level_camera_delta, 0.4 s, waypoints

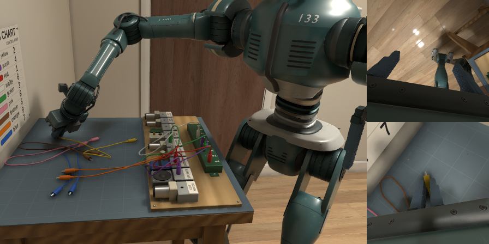R -380 427 901, -52 77 37, 58 1 82, 10. L 309 217 373, 0 100 0, -72 0 69, 110. Base. Camera 444, 2 37 93, 100 -5 0

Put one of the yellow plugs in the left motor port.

R537438466503497484490 L500500500 B500500500
